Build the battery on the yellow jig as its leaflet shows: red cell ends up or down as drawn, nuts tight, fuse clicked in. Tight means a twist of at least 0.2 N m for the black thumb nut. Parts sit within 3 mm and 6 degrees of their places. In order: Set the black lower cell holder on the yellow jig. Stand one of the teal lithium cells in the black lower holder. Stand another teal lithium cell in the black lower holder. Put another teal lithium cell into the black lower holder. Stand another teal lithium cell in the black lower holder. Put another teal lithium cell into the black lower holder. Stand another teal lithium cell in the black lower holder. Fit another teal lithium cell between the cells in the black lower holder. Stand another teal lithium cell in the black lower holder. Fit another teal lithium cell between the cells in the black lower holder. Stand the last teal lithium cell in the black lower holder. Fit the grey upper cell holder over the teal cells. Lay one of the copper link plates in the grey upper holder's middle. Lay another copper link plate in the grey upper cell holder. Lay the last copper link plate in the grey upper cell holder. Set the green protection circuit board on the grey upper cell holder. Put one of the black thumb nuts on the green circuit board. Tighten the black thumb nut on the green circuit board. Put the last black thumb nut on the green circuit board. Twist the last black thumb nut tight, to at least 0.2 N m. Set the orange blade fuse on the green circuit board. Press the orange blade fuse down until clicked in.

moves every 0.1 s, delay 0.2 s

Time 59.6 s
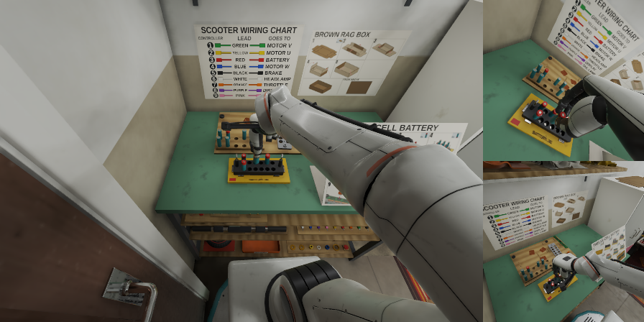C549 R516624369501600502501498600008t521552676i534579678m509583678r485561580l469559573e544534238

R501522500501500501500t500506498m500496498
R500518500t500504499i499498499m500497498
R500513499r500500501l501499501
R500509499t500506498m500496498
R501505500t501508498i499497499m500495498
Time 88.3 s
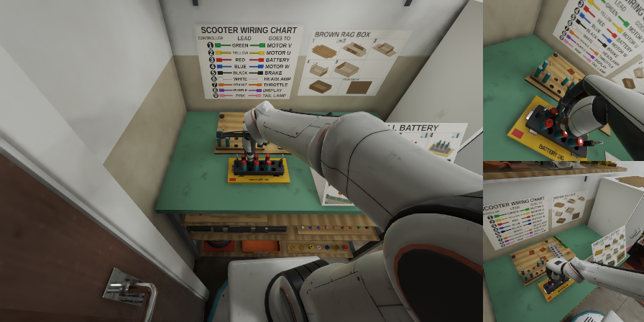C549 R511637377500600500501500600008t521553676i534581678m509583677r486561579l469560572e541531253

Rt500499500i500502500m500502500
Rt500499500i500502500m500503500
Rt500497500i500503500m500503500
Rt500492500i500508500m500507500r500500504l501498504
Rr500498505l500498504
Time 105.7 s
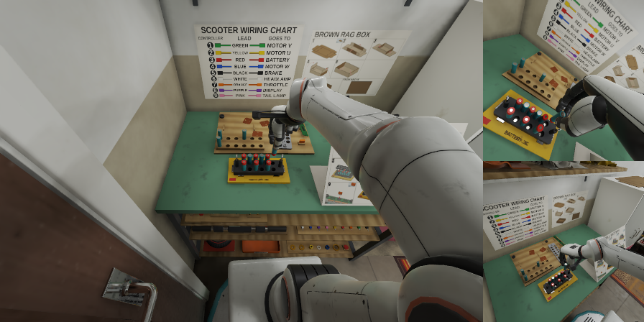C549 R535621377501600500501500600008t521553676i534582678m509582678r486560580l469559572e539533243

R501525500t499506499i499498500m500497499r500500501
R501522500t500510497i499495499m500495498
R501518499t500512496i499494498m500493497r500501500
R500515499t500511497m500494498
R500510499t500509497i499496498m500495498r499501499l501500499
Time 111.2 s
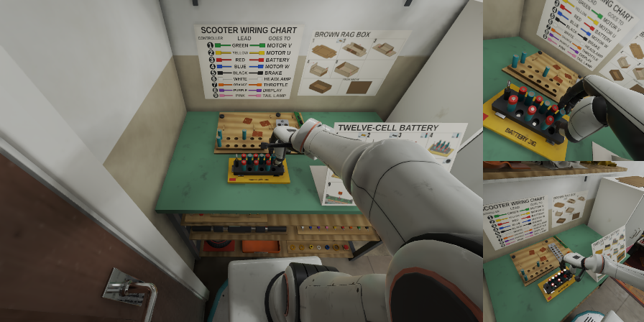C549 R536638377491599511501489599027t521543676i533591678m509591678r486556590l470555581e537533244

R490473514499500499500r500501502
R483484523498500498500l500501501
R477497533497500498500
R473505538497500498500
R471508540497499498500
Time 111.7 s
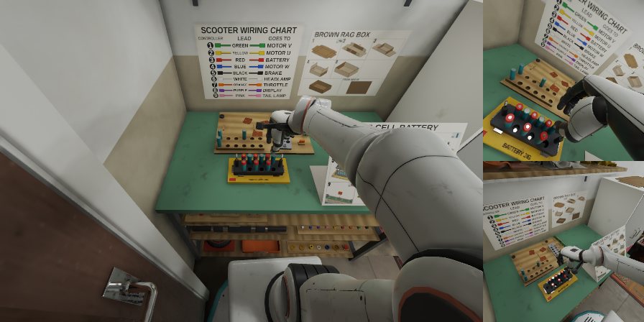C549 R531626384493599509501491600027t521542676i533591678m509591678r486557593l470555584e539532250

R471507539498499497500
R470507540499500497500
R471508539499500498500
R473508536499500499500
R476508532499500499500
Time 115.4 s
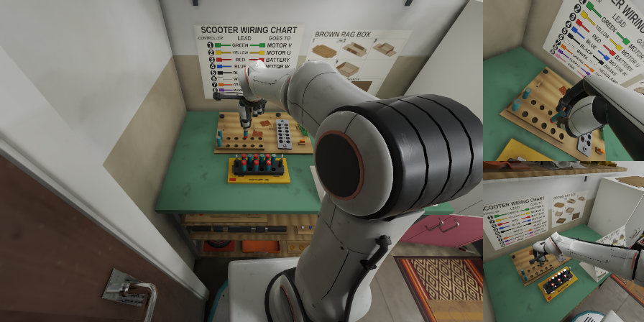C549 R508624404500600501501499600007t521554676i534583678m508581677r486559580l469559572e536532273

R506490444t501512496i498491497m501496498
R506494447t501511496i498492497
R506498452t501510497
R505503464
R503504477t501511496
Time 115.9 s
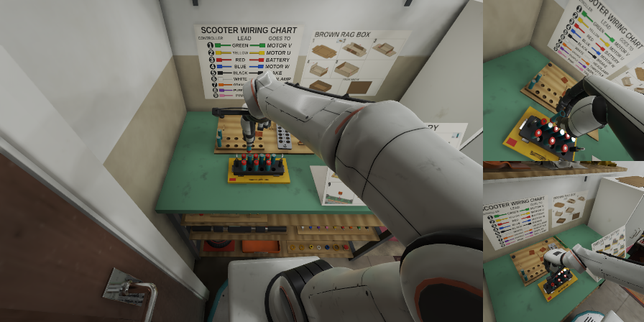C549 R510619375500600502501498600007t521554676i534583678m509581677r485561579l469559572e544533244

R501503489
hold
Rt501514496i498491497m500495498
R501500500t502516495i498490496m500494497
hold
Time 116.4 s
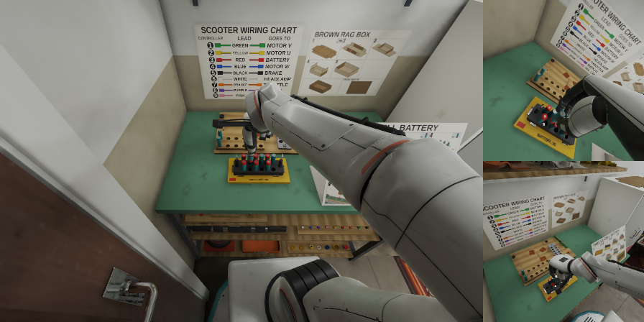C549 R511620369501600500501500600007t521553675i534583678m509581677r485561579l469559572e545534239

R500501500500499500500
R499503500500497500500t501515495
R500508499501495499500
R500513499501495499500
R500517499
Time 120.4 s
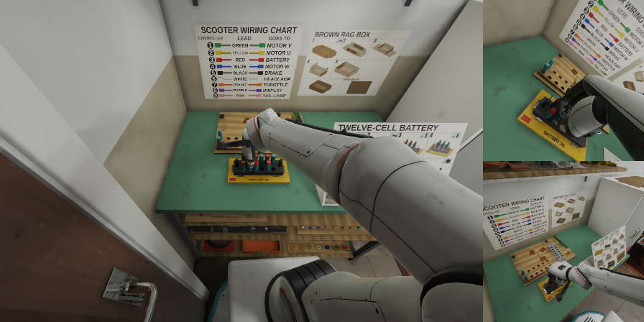C549 R511637369502600501494499600011t521551676i534585677m508582677r485561579l469559572e544533244

Rm501510501r500499506l500498505
Rt500494501m501511502r501495507l501498508
Ri500503501m501509503r500498507
R500497500m501509502r500501505l501499506
R500489500i500500501m501508503r500501505
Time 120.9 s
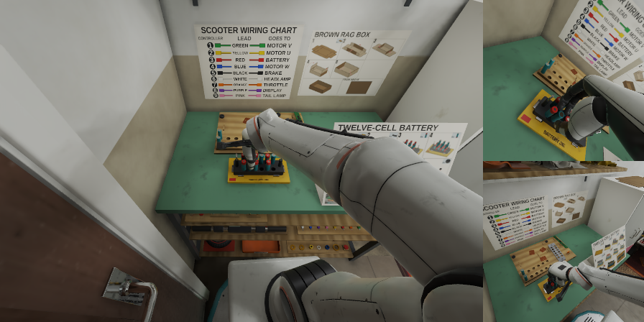C549 R511637369502600501494499600027t521543676i533592677m508589676r486557587l469556579e544533244

R497479503i500499500r500500503
R494470508m500501501r500499502l500500501
R486472516500500500500i500498500m500496500r500499501
R477483526500501500500m500495499
R470497534499502500500m500496499
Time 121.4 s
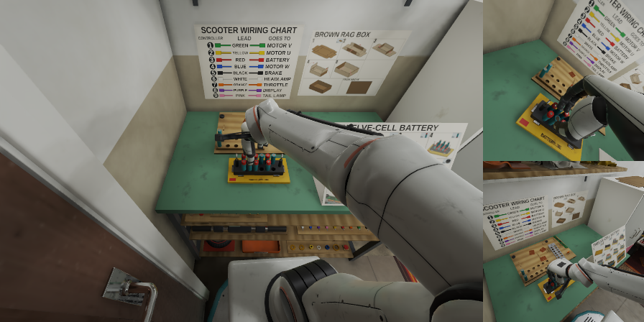C549 R509627372502600501494499600031t521542677i533593678m509597679r486558593l469556584e544533244

R465505539500502501500
R464510540500502501500
R464512540501502501500
R466514539501502501500
R468514536
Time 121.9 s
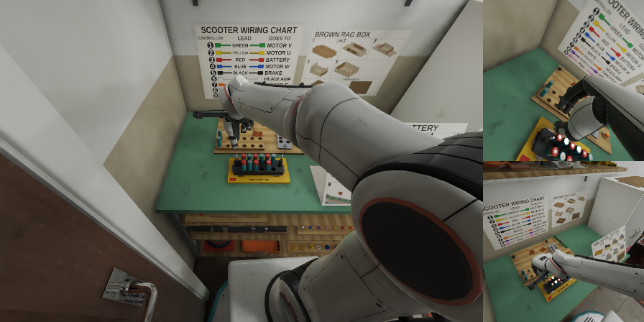C549 R491627391502600499498501600028t521542677i533591678m509592678r486557593l469556584e534532270

R475512528502501501500
R484509518502501501500
R492505509
R498501503
hold
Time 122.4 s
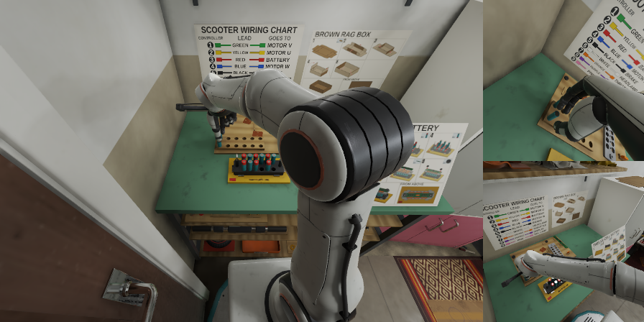C549 R478634406501600499500501600028t521542677i533591678m509592678r486557593l469556584e526536286

hold
hold
hold
hold
hold
R502498499
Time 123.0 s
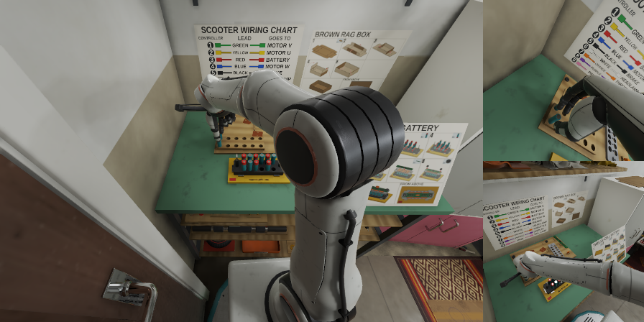C549 R477634406501600500500500600028t521542677i533591678m509592678r486557593l469556584e526536286

hold
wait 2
R500506499t501506500i500494500m500494500
R500512499
R500514499t500506500i500494500m500494500
R501511499t500505500i500495500m500494500
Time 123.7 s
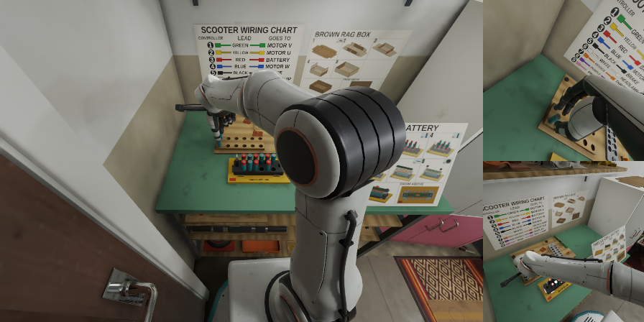C549 R478636406501600500500500600022t521545677i534588679m509588678r486557593l469556584e526536286

R501506499t500507498i500495499m499496499r500500499l501500499
Rt500502500i500497500r500500501l501500500
Rt500506498i499496498m500497498r500500499l501500499
Rt501510497i499494498m500494498r500500496l500500496
Rt501512496i499494498m500494498l501500496
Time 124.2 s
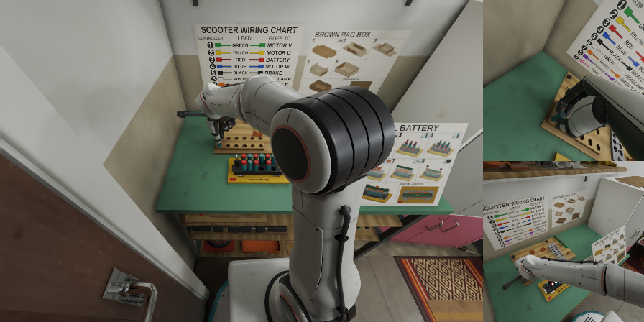C549 R477640406501600500500500600011t521550677i534582679m508583678r486557593l470556584e525537287

R501498499t501512496r500500496l501501496
R501493499t501511497r500500496l501501497
R501487498t501510497r500501496l500501497
R504476497t500509497r500501496l500501497
R508469493t500508497i499495498m500496498r500501496l500501497
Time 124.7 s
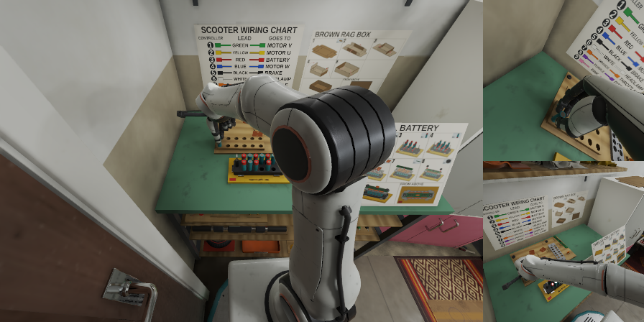C549 R478639406501600500500500600008t522552676i534581678m509582678r486557587l470557578e526536286

R518469485t500508498i499496499r499501496l500501497
R528474477t500508498r499501497l500501497
R536480470t500510497i499495498m500495498r499502498l500501498
R540485467r500502498
R542488465t500509497i499496498m500496498
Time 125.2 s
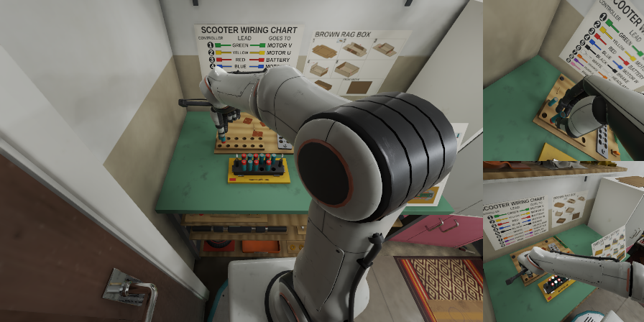C549 R486625399500600501500499600009t522552676i534581678m509582678r486558581l469559573e534532272

R543488465t500508498i499496499r500502499
R542491466t500509497
R542495466t500511497i499494498m499494498
R541500467m499495498
R535502471t500510497
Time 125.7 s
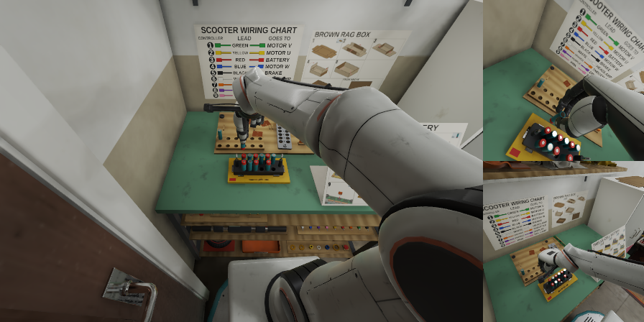C549 R509619380500600501500499600008t522552676i534581678m509582677r486561580l469559573e542532247

R525504480m500495498
R516504488t501509497i499496498
R508503495i499496499
Rm500496498
Rt500510497i498495499m500495498
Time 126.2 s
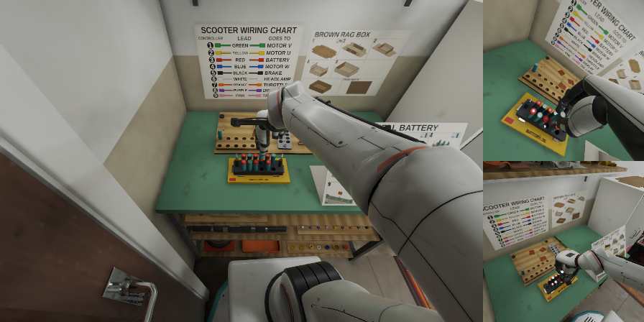C549 R522620369500600501500499600008t521552676i534581677m509582678r486561580l469559573e543535235

Ri498494498
hold
Rt500509497i499495498
R500500500
R500501500
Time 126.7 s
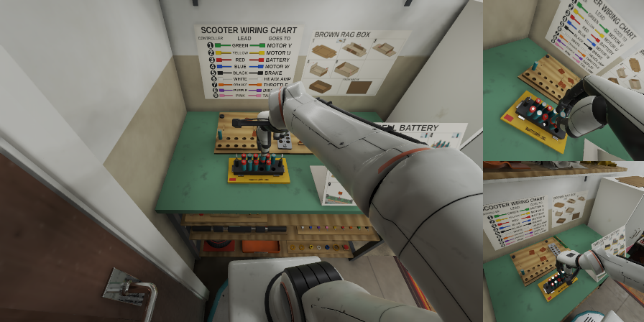C549 R523620369501600500500500600008t521552676i533581678m509582678r486561580l469559573e543535236

hold
Rt500511497i499494498
hold
Rm500494498
R501501500501501500500
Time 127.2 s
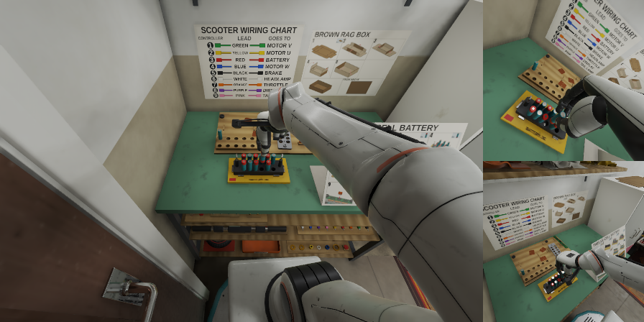C549 R522621369501600500500500600008t521552676i534581678m509582678r486561580l469559573e543534236

R501504500502503500500
R500510500502503500500t500509497i499495498m500496498
R500517500502503500500t500508498i499496499
R501521500502503500500t500507498
R501519500
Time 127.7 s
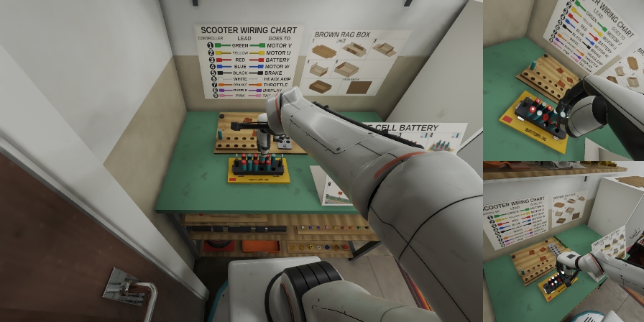C549 R522624369501600502504498600008t521552676i534581678m509582678r486561580l469559573e543534236

R501512499
Rt500506498m500497499
Ri499497499
R500499500
hold
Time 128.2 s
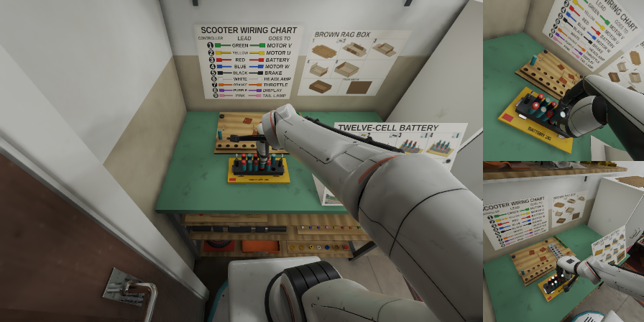C549 R523631369501600504506496600008t521552676i534581678m509582678r486561580l469559573e543534237

Rt500507498m500496498
R501500500i499496498
R501501500
R500503500t500508498
R500506500t500510497i499495499m500495498
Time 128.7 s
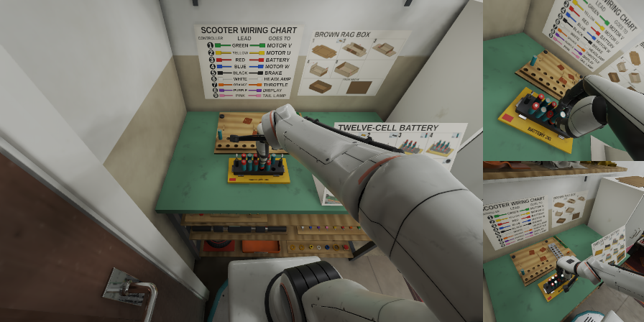C549 R523631369501600504506496600008t521552676i534581678m509582678r486561580l469559573e543534237

R500508500t500512497i498494499m500494498
R500510500i498494498
R500509500t500510497m500495498
R501507500t500507497i499496498m500496498
R501504500t500505498i500497499m500497499
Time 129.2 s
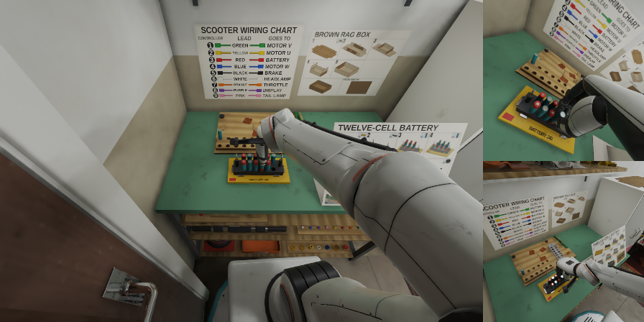C549 R522635369501600504506496600008t521552676i533581678m509582678r486561580l469559573e543533240

Rt499504499m500498499
Rt500508498i499496499m500496498
Rt500511497i499494498m500495498
Ri499495498
Rt500510497
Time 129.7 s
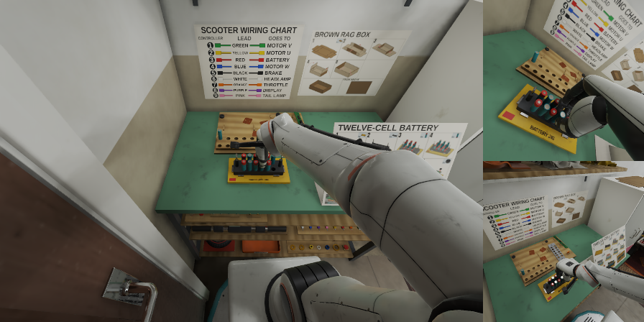C549 R522637369501600504506496600008t521552676i534581678m509582678r486561580l469559573e543533240

Rt500505499i499498499m500498499
Rt500499500i500500501m499500500
Ri500501500m500501500
Rt500498500i500501500m500502500
Rt500498500i500502500m501503500
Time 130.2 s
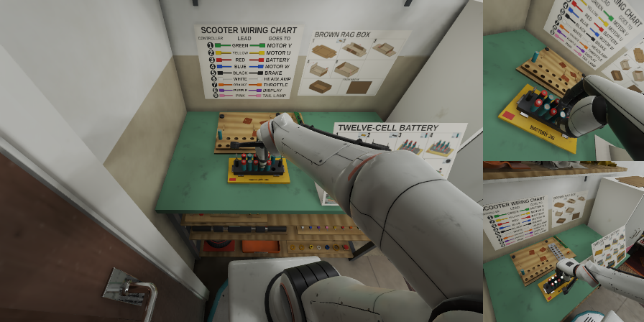C549 R522637369501600504506496600010t521551676i534582678m509582678r486561580l469559573e543533240

Rt500498500i500503500m500503500
Rt500493500i500508500m500509500r500497504l501498503
Rm500509500r500496505l501496505
Rm500509501r500498509l501498507
Rm500508502r500499507l500499505
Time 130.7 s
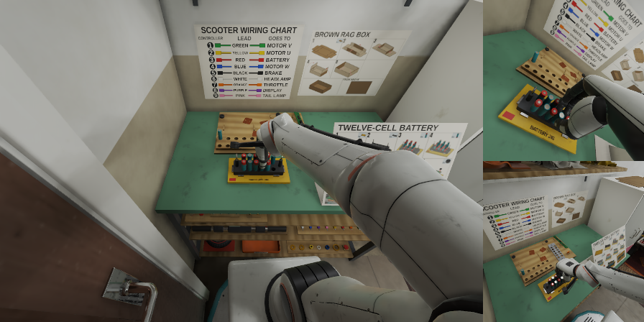C549 R522637369501600504506496600021t521545677i534588678m509587677r486559582l469558574e543533240

R501496500i500502500m500508502r500500503
R501489500r500500503l500500502
R499480503i500501500r500500503l501500502
R496472505m500500501l501500502
R489474512m500496500r500500502l501500503
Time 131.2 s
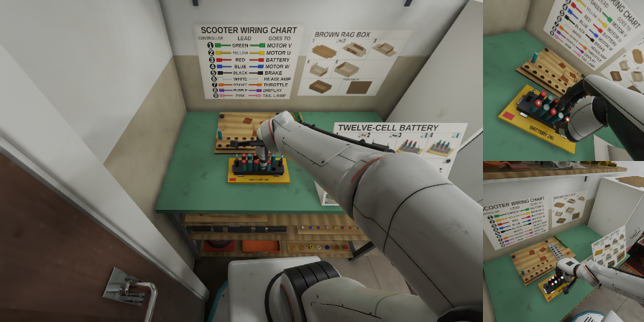C549 R523633369501600504506496600030t521542676i534592678m509596678r486557591l469556581e543534238

R480484521499499500500m500495499
R473496530r500500501
R468503535499499500500
R466507537499499501500
R467508537500498501500
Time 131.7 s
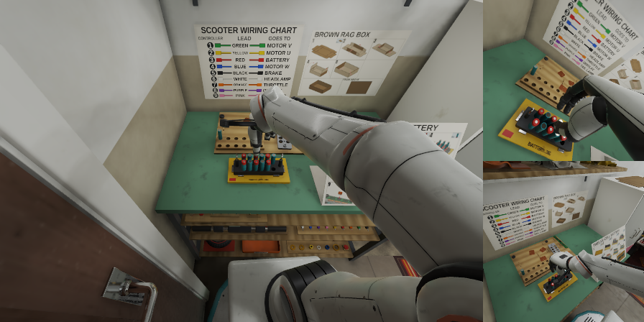C549 R513625380501600503505497600028t521542676i534592678m509592678r486557594l470556585e541531252

R467507537
R466507536501499501500
R466507536501499501500
R466507538501499501500
R468507536501499501500
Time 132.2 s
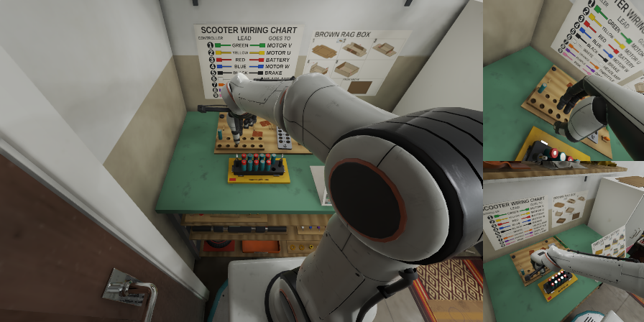C549 R494629400501600500503500600028t521542676i534592678m509592678r486557594l470556585e532533277

R470507532501499501500
R476506527501499501500
R485505517
R493503508
R498500502
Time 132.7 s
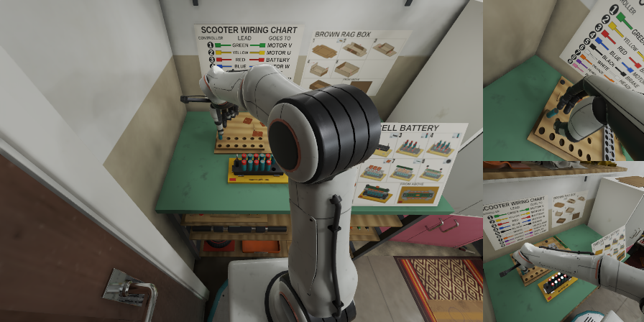C549 R479634417501600499501501600028t521542676i534592678m509592678r486557594l470556585e523540295

hold
hold
hold
hold
hold
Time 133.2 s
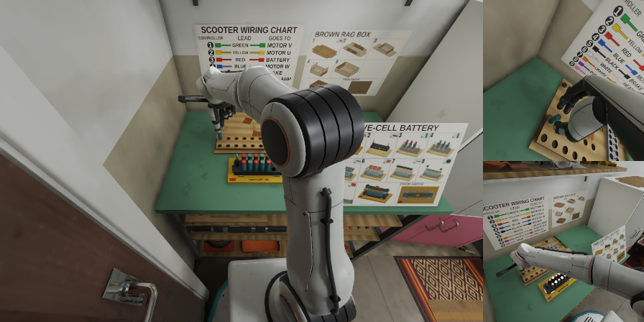C549 R477634419501600500501500600028t521542677i534592678m509592678r486557594l470556585e523540295

R501498499
R502497499
hold
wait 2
R500506499t500505500i500495500m500495500
R501513499t500510500i500490500m500490500
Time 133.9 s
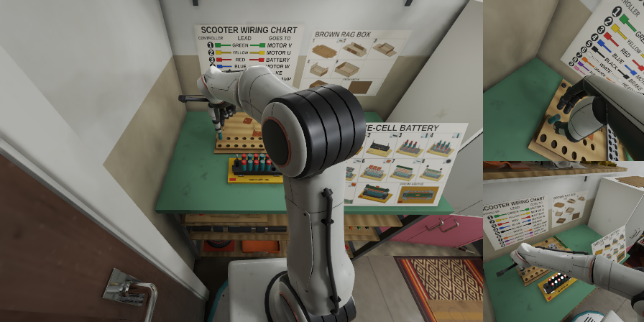C549 R478634419501600500501500600028t521542677i534592678m509592678r486557594l470556585e523540295

R501515499t501507498i499497499m500497499r500500499l500500499
R501510499t501500500i500499500m500499500r499500500l500499500
R501505499t500502500i500497500m500497500
Rt501509498i499494499m499494499r500500499l500500499
R501499499t502522492i498489496m499490495r500500496l501501496
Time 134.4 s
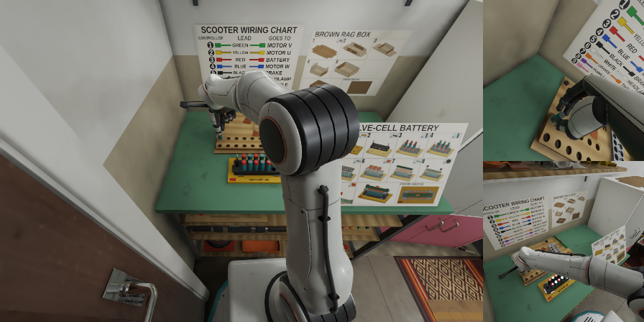C549 R478640419501600500501500600015t522549676i534585678m509585678r485557593l470555585e523541296

Rt500502500i500498500m500499500r501500500l501500500
Rt500511497i499493498m500494498r500500499l500500499
R501498499t501522492i498487496m500488495r500501496l500501497
R501495499t502527490i497487495m499487494r500500496l501501496
R501489499t502524491r500500496l501501496
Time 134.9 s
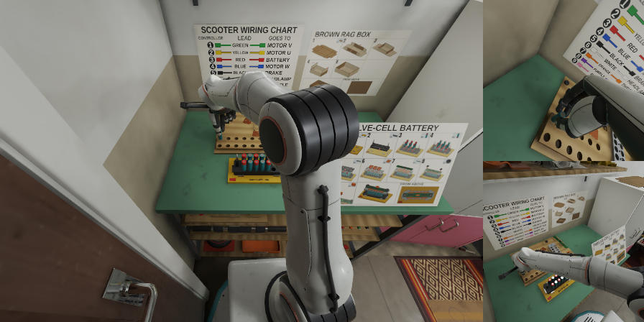C549 R478640419501600500501500600007t522553676i534581677m509582677r486557590l470556581e523541296

R503478497t501521492i497489496m499489495r500501496l501501497
R506470494500499500500t501519493i498490496r500501496l500501497
R515470487t501517494i498490497m500491496r500501496l500501497
R524477480t500516494i499491497r499501496l500501497
R532483473t500516495m500492497l500501497
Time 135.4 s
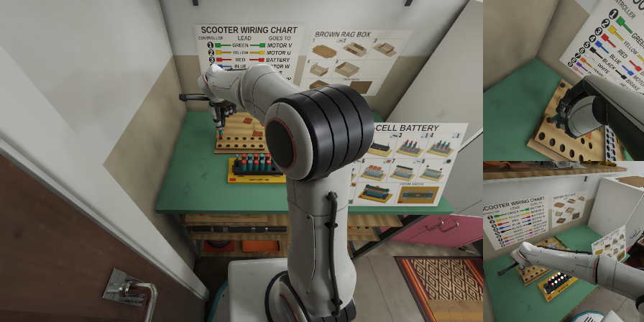C549 R481629416501600501500499600007t522553676i533581678m508581677r486558584l470558576e526538291

R537488468t500515495i498492497r499502498l500501498
R539491465t500514495r500502498
R539492466t500513496i498493498m500493497
R539492467t500512496r500501499
R540491466i499493498
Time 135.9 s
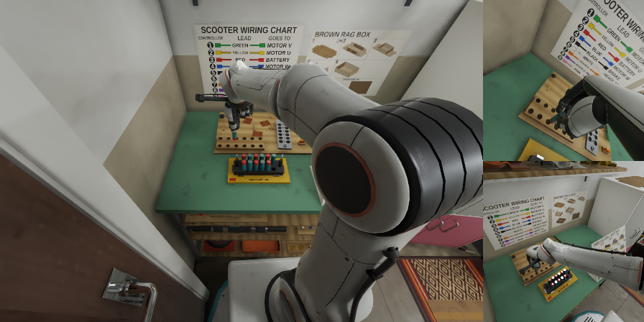C549 R499623400500600501500499600007t522553676i533581678m508582677r486560580l469559573e535532271

R539491466t499511496m500494497
R538493467t499511497i499494498
R539495466t499510497i499495498
R538497467m500495498
R536500469
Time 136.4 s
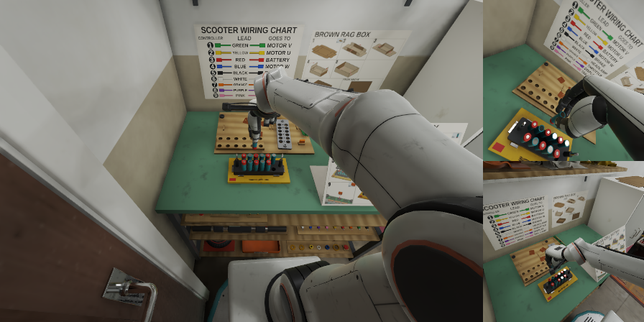C549 R520619382500600501500499600008t522552676i534580678m509582677r486561580l469559573e541532248

R532502473
R523504481
R515504488
R507503495
hold
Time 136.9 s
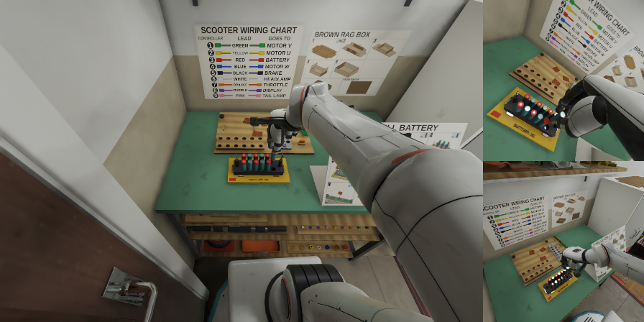C549 R534620369500600501500499600008t522552676i534581678m509582677r486561580l469559573e539535234

hold
hold
hold
hold
R500500500
hold
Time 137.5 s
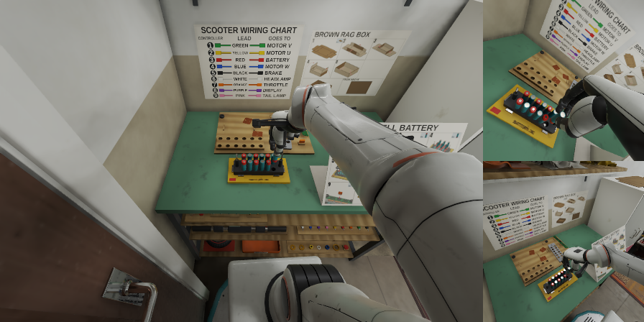C549 R534620369501600500500500600008t522552676i534581678m509582677r486561580l469559573e539535234

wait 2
R501504500501502500500
R501508500
R501515499501502500500
R501521499502503499500
R501521500
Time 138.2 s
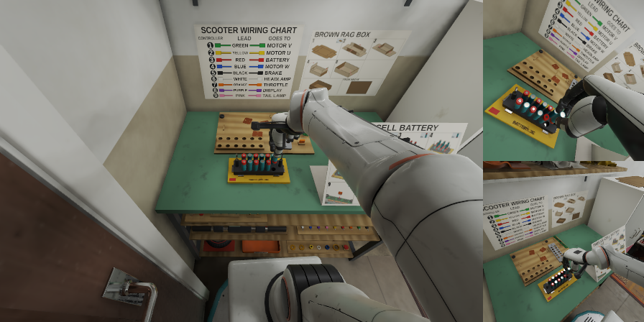C549 R534624369501600501503499600008t522552676i534581678m509582677r486561580l469559573e539535235

R501516500
R501509500
hold
hold
hold
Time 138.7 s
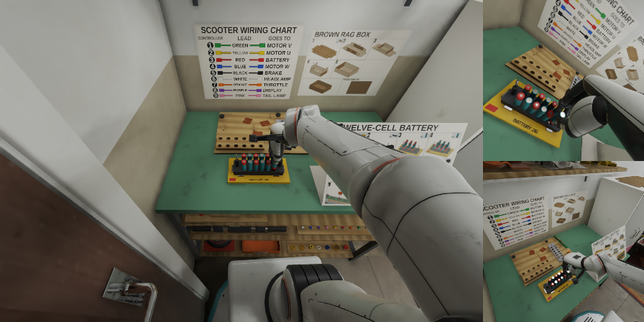C549 R535631369502600502505497600008t522552676i534581678m509582677r486561580l469559573e539534237

hold
R500500499
R500502499
R501504500
R501506500
R500508500
R500509500
